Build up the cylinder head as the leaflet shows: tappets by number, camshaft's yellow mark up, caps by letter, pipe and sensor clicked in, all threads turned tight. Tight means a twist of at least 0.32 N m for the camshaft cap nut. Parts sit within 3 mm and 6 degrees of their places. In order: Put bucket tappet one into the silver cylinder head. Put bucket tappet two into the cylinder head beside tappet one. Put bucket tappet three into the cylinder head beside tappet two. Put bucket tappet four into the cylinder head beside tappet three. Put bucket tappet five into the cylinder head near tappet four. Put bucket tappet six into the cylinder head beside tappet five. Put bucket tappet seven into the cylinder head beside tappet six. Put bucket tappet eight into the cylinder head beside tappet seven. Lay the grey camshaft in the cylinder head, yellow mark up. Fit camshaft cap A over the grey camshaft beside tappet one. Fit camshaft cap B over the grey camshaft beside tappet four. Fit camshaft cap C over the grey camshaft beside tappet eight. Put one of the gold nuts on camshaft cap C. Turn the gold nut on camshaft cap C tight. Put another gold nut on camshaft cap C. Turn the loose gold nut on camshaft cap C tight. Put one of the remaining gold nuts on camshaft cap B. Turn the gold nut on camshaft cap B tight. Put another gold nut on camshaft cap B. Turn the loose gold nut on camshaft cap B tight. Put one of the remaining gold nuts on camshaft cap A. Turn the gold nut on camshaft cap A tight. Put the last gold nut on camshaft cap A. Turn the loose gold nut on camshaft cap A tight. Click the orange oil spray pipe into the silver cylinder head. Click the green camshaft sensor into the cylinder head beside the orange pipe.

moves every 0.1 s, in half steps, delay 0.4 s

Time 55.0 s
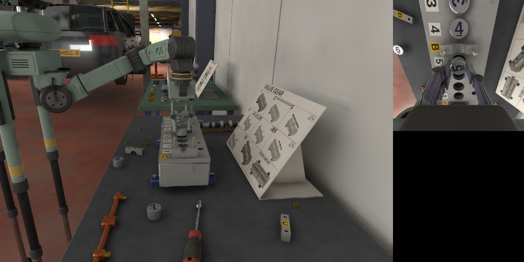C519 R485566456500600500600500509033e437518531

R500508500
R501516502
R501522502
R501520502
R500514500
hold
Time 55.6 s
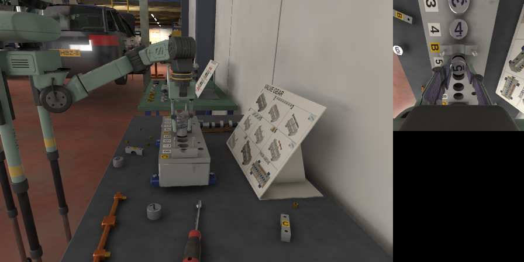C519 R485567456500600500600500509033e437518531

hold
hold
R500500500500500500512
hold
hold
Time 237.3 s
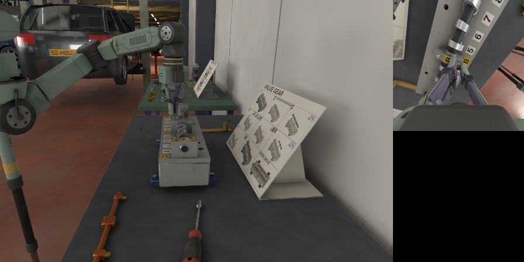C519 R478556465500600500413500450006e399514506

hold
hold
R500506500500548500500
R500506500500598500500
R500504500500614500500
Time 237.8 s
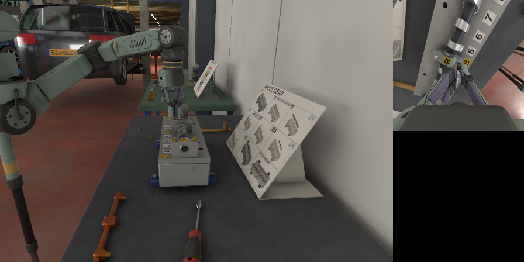C519 R477558465500600500413500450006e399515506

R500504500500618500500
R500504500500616500500
R500504500500614500500
R500504500501618502500e507512501
R500504500501616502500
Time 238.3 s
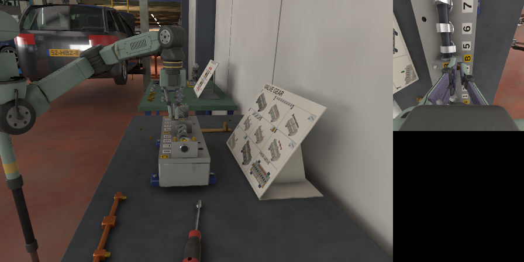C519 R477558465500600500400500505006e400519508

R502504499500614500500e500500500
R502504499500618500500e497494499
R502504499500618500500
R501502497500618500500e500500500
R501502497500614500500
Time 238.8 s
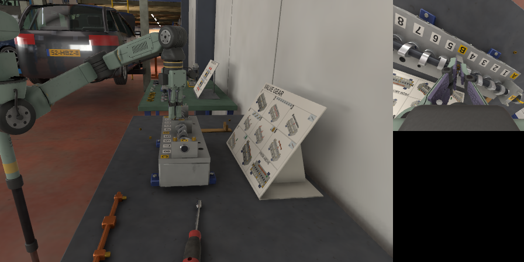C519 R478558466500600500458500591006e403525509

R499502498500616500500e500498500
R499502498500616500500e497494499
R499502498500618500500
R499502498500616500500e500500500
R499502498501614502500
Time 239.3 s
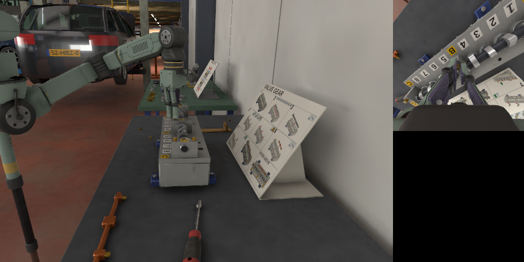C519 R478558466500600500562500579006e403524509

R499502498501614502500e502500499
R499502498500612500500e497494499
R499502498500616500500
R499500498501616502500e499496498
R497500499500616500500
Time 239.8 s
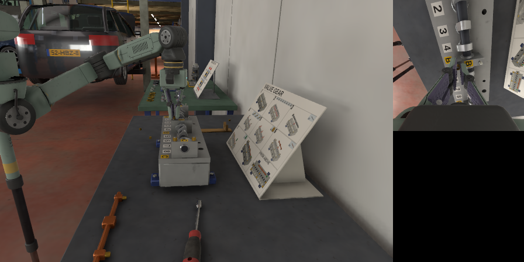C519 R478559465500600500598500481006e403525508

R497500499500608500500
R497500499500566500500
hold
R500500500501504502500
hold
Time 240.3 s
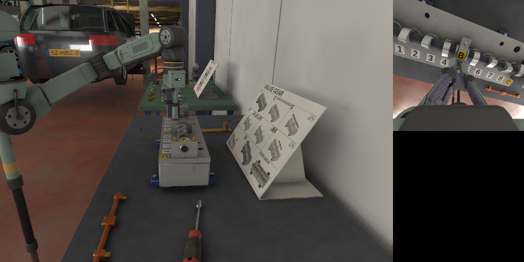C519 R478559465500600500529500404006e403525509

hold
R500500500500498500510
hold
hold
hold
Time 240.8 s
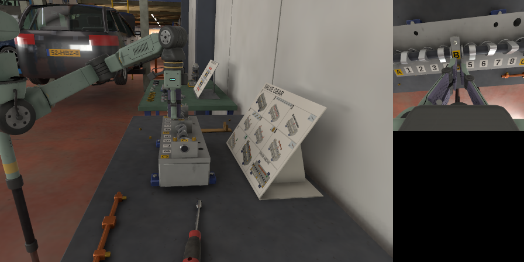C519 R478559465500600500499500400006e404527509

R500500500500492500500e496492500
R500500500500452500500e492480497
R500500500500408500500
R500500500500392500500
R503500501500386500500
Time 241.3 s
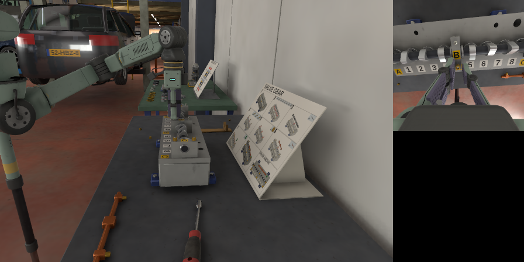C519 R478559465500600500500500400016e404527509

R501500502500386500500
R501498502499384498500
R500498500499386498500
R500500500500386500500e495488496
R501500502500386500500e497496499
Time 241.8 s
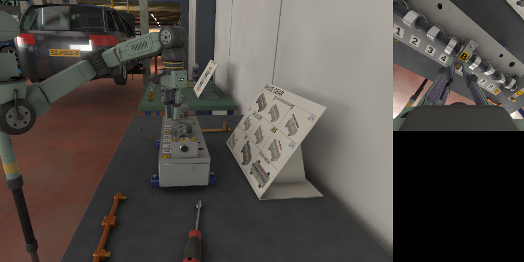C519 R478559465500600500571500430016e402520508

R499500503500384500500e501504502
R498498501500384500500e498500501
R500500500500388500500e499504503
R500500500500386500500e498498501
R498502501499386498500e499504503
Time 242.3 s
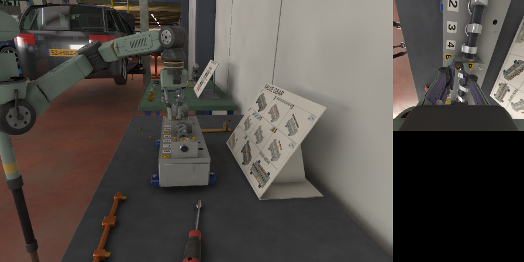C519 R478559465500600500595500530016e399515506

R498500501499386498500e496500502
R498500501500386500500e501504502
R500498500500384500500e499496498
R499500498500386500500e500502500
R499500498500386500500e500498500
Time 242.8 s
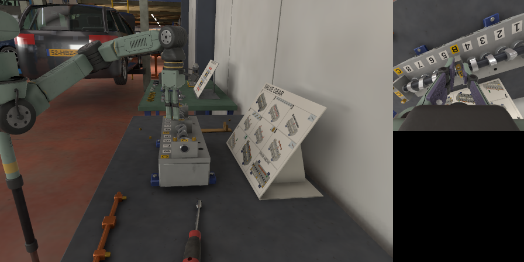C519 R478559465500600500517500599016e399515507

R500500500500386500500e501504502
R500500500500386500500
R499500498497384499500e498500501
R499498498499386498500e498498501
R500502500500392500500
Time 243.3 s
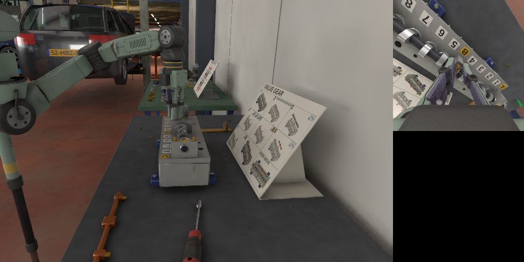C519 R477559465500600500420500560016e399515507

R500500500500432500500
hold
hold
hold
R500500500500500500484
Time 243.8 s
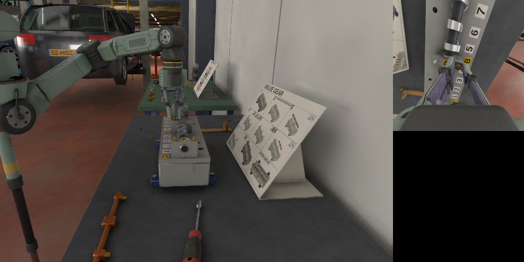C519 R477559465500600500409501459016e398513506

hold
hold
hold
hold
hold
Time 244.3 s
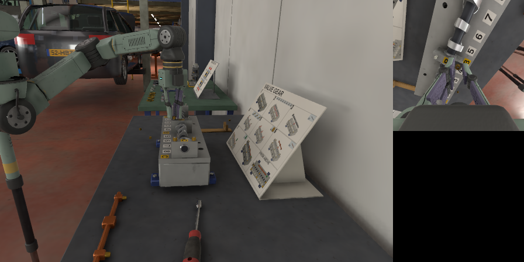C519 R477558465501600500413501450014e398512506

hold
hold
R500500500500508500500
R500500500501548502500
R500500500501592502500
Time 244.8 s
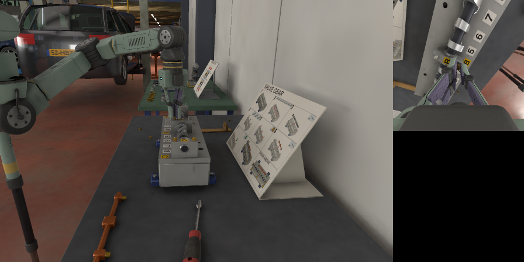C519 R477558465501600500413501450007e398512506

R500500500500612500500
R500500500500614500500
R500500500500616500500e516540510
R500500500500616500500
R500500500500614500500
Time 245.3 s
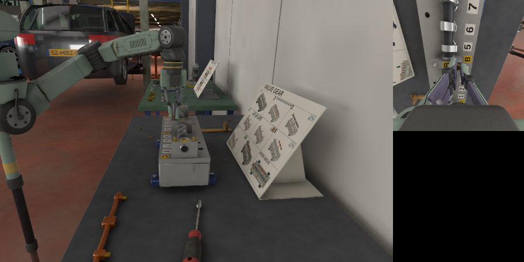C519 R477558465500600500400500494006e399515507

R500500500500612500500e503506501
R502500499500612500500e502500499
R502500499500614500500e504502498
R502500499500616500500e501496497
R502500499500616500500
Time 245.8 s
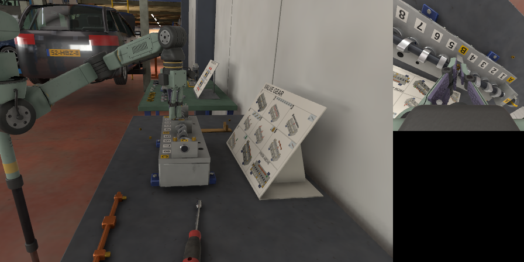C519 R478559466500600500450500587006e403524509

R501500497500614500500e499494498
R501500497501612502500
R501500497500614500500e502498499
R499500498500614500500e497494499
R499500498500614500500
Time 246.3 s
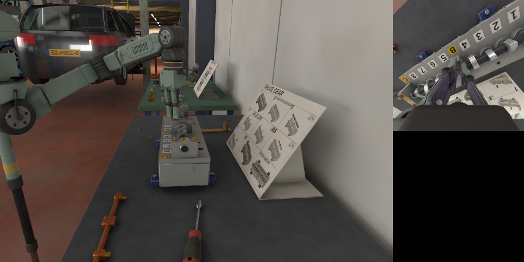C519 R478559466500600500553500585006e403525509

R499500498500616500500e502498499
R499500498500614500500
R499500498500616500500e503506501
R499500498501616502500e498492496
R499500498502614499500
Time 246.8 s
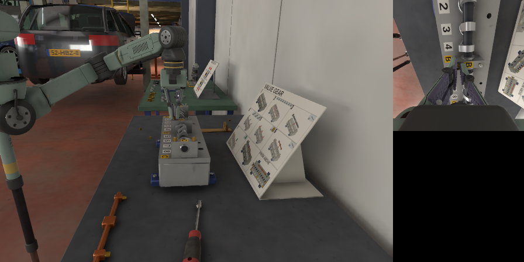C519 R478559465500600500600500493006e403525508

R497500499500612500500e498498501
R497500499500604500500e497492499
R499500498500564500500
R500500500500524500500
hold
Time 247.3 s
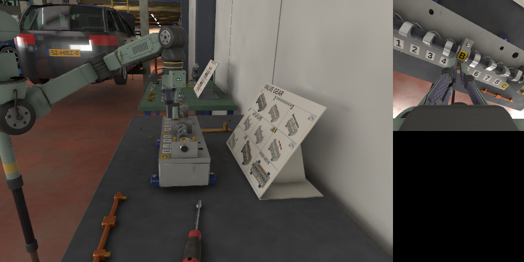C519 R478559465500600500538500408006e403525509

hold
R500500500500498500510
hold
hold
hold
